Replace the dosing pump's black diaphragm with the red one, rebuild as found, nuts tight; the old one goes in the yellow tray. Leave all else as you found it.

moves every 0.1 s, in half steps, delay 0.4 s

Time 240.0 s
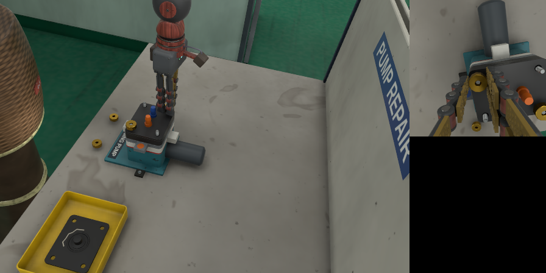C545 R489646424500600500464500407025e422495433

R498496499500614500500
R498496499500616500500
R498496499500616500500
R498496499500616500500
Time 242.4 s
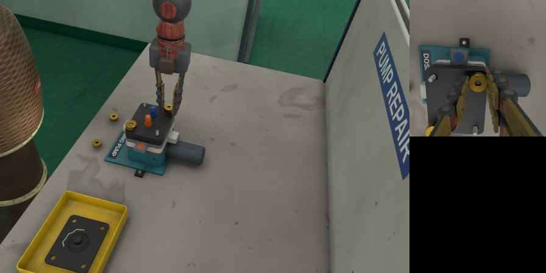C545 R488646424500600500594500466025e423496433

R498498499499608502510
R498496499500568500507
R498496499500526500500
hold
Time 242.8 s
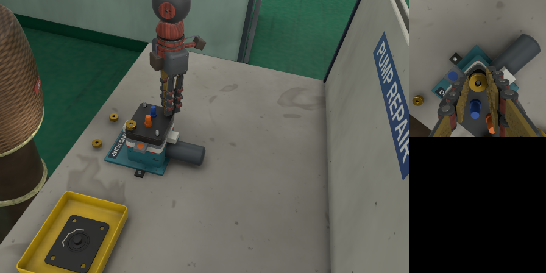C545 R488646424500600500538500407025e422496433

hold
hold
R497498501
hold
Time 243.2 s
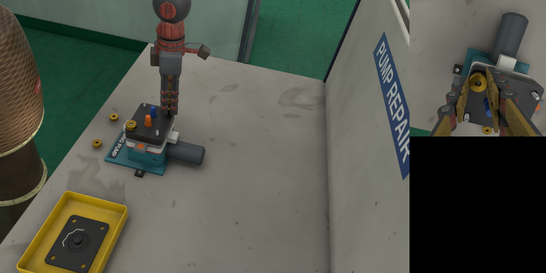C545 R489646424500600500508500400029e422496433

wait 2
R497496501498454499500
R497496501498408499500
R497496501500386500500
R496498499502386501500
R498498499500386500500
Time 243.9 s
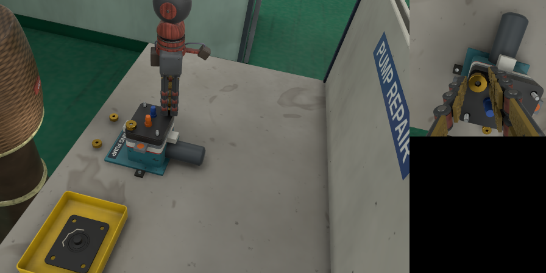C545 R489646424500600500508500400032e423496433

R498496499501386498500
R497496501500384500500
R496496500500384500500
R497496501500384500500
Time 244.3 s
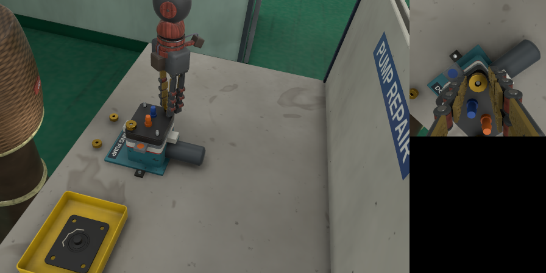C545 R488646424500600500573500432032e422496433

R498496499500386500500
R498498499500386500500
R498498499500386500500
R498496499500384500500
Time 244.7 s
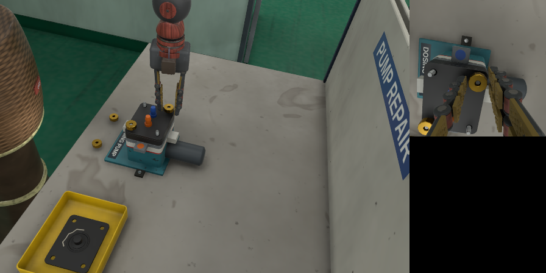C545 R488646424500600500600500508032e422496433

R497496501500384500500
R497496501500386500500
R497498501500386500500
R498496499500384500500
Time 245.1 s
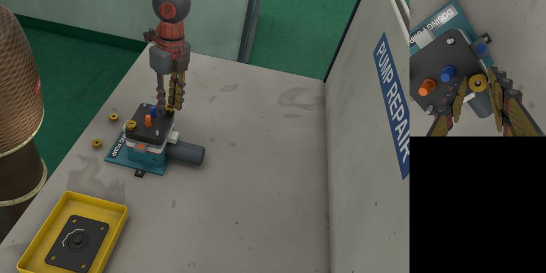C545 R488647423500600500562500579032e422496433

R498496499500384500500
R500496500500386500500
R499498502500386500500
R497498501500386500500
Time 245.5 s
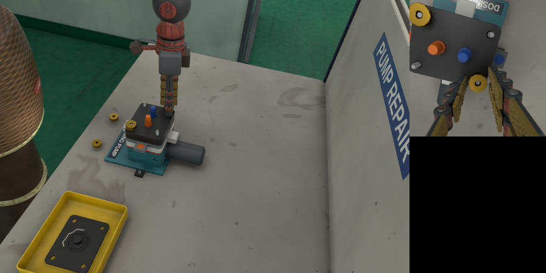C545 R488646423500600500473500596032e422496433

R497496501501384498500
R497496501501384498500
R497496501500386500500
R497498501500386500500
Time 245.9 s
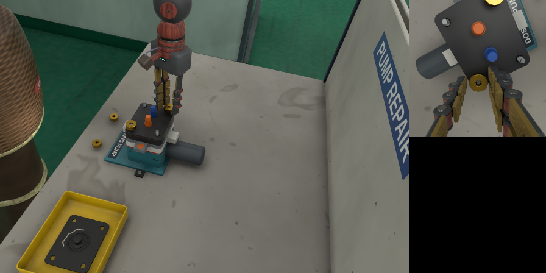C545 R489646423500600500416500554032e423496433

R498496499500384500487
R498496499500384500500
R497496501500392500500
R497498501501432498500
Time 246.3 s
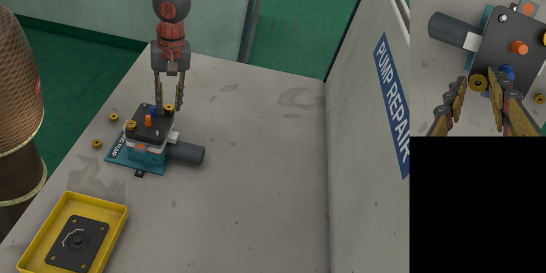C545 R488646424500600500403500474032e422496433

R497498501501474498500
hold
hold
R497496501500500500492
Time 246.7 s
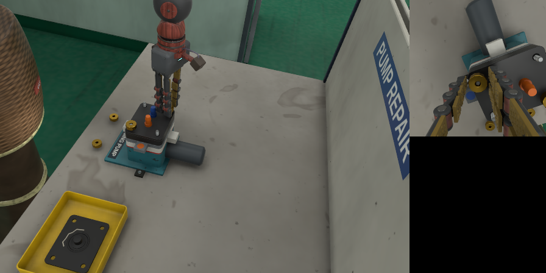C545 R489646424500600500460500409030e422496433

hold
R498496499500500500504
hold
hold
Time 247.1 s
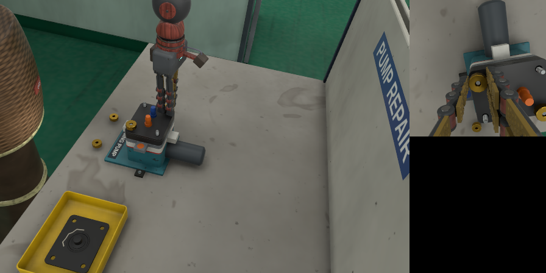C545 R489646424500600500464500407026e422496433

R498496499500546500500
R498496499500592500500
R498496499500614500500
R497496501500616500500
R497496501500616500500
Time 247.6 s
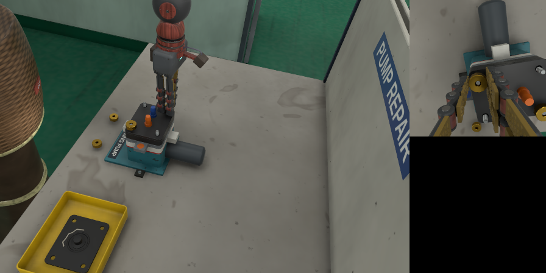C545 R489646424500600500461500408025e422496433

R497496501500614500500
R497496501500614500500
R497496501500616500500
R497496501500616500500
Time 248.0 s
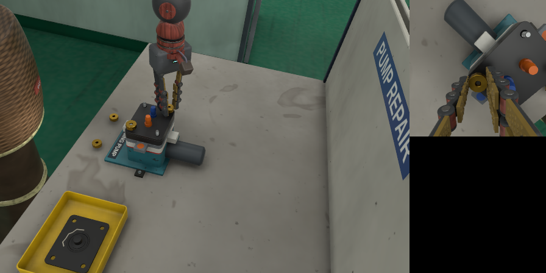C545 R489647423501600500406501465025e422496433

R497496501502616501500
R497496501502616501500
R497496501500614500500
R497496501500614500500
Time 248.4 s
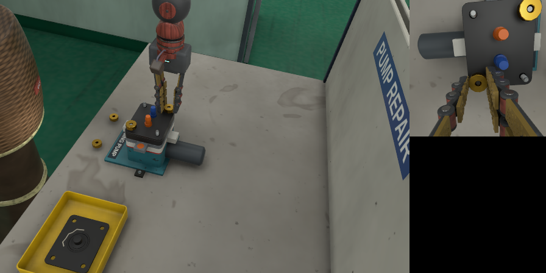C545 R489647423501600500407501536025e422496433

R497496501500616500500
R497496501500616500500
R499496502500616500500
R499496502500614500500
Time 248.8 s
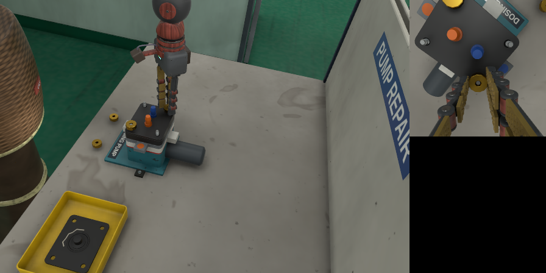C545 R488647423500600500464500593025e422496433

R499496502500614500500
R499496502500616500500
R500496500500616500500
R500496500500614500500
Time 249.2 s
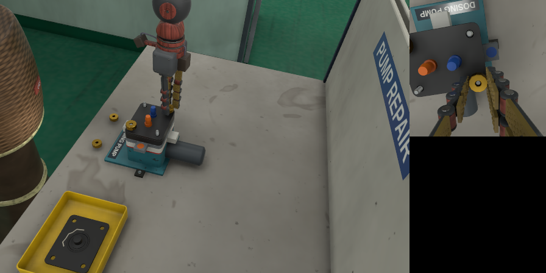C545 R488647423500600500554500584025e423496433

R500496500498614499500
R500496500498616499500
R500496500500616500500
R500496500500616500500
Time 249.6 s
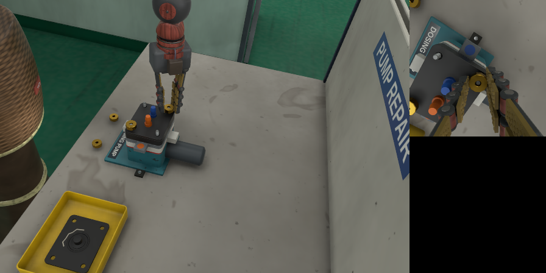C545 R488647423500600500599500517025e423496433

R500496500500614500500
R500496500500614500500
R498496499500608500510
R498496499498570499506
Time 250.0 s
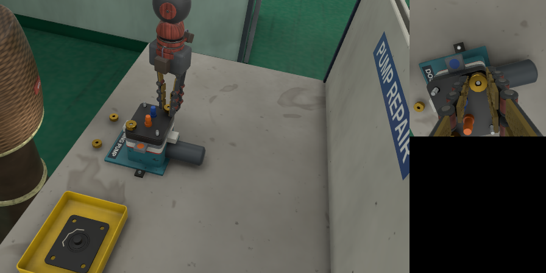C545 R488647424500600500579500438025e423496433

hold
R498496499500504500500
hold
hold
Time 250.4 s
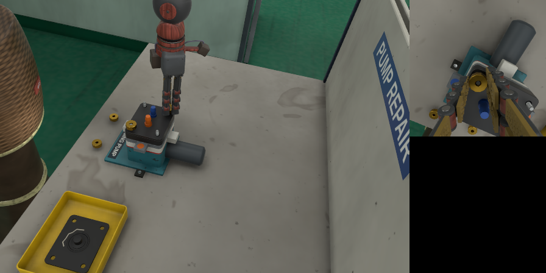C545 R488647424500600500520500402025e423496433

hold
R497498501
hold
hold
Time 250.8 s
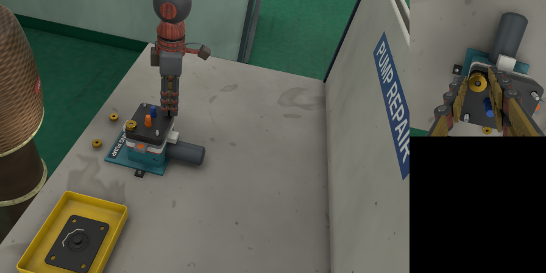C545 R489647423500600500508500400031e423496433

hold
R497496501501456498500
R497496501501410498500
R496496500500390500500
R496498499500388500500
R498498499500388500500
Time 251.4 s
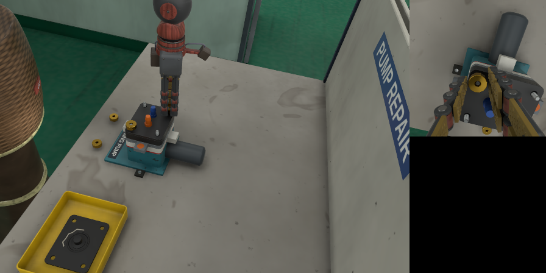C545 R489647424500600500511500401031e423496433

R498496499500388500500
R497496501500390500500
R497496501500390500500
R497496501501388498500
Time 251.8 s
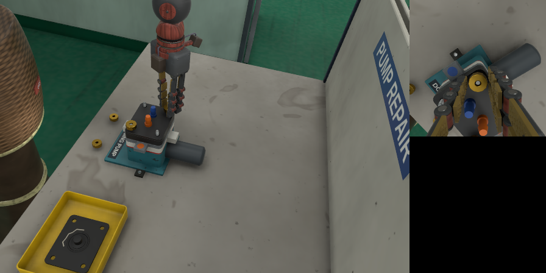C545 R488647423500600500578500437031e423496433

R498496499501388498500
R498498499500390500500
R498498499500390500500
R499496502500388500500
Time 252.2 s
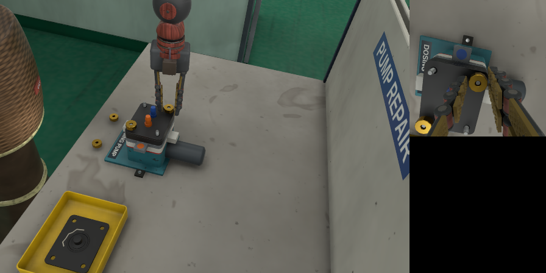C545 R488647424500600500597500523031e422496433

R497496501500388500500
R497496501500388500500
R498496499500390500500
R498496499501390498500
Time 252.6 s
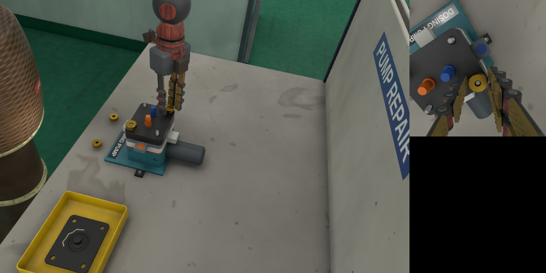C545 R489647423500600500551500586031e422496433

R498498499501388498500
R497498501500388500500
R497496501498388499500
R499496502498388499500
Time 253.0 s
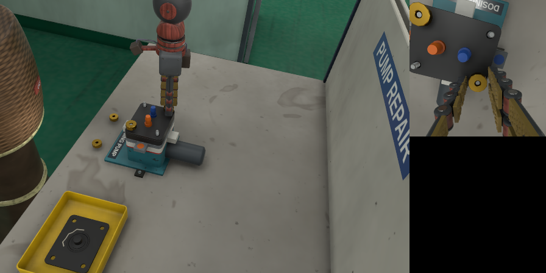C545 R489647423500600500474500597031e422496433

R497496501500390500500
R498496499500390500500
R498496499501390498500
R497498501500388500500
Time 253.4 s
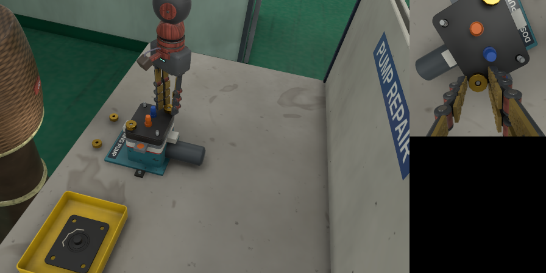C545 R489647423500600500417500556031e422496433

R497498501500388500500
R497496501500388500500
R498496499500396500500
R497496501500434500500
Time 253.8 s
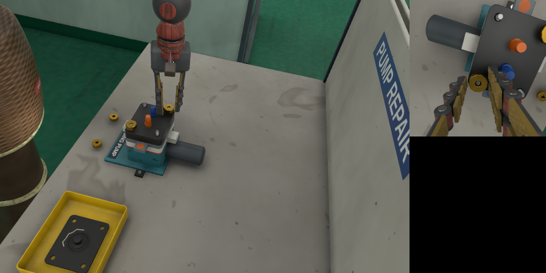C545 R488647423500600500405500470031e422496433

hold
R497496501501496498500
R498498499500500500483
R498498499500500500500
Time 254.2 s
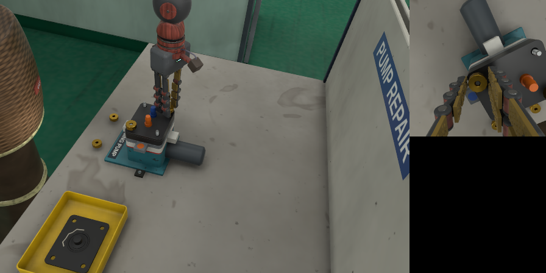C545 R489647423500600500445500416031e423496433

hold
hold
hold
hold
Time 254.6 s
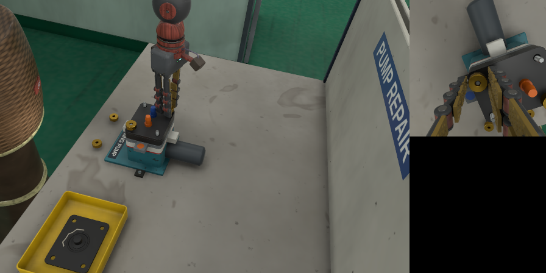C545 R488647423500600500447500415031e422496433

hold
hold
hold
hold
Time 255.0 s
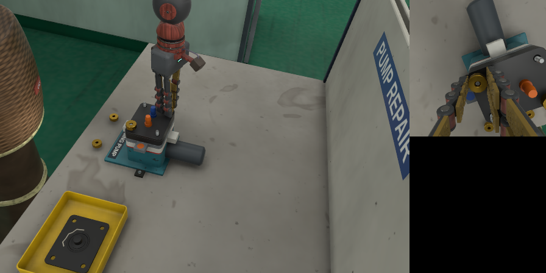C545 R489647423500600500447500415026e423496433

hold
hold
R498496499500542500500
R498496499500582500500
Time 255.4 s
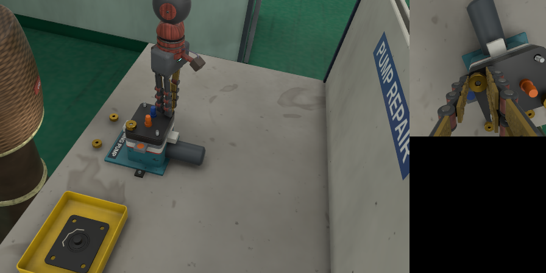C545 R488647424500600500447500415025e423496433

R498496499500600500500
R498496499500602500500
R498496499500602500500
R498496499500600500500
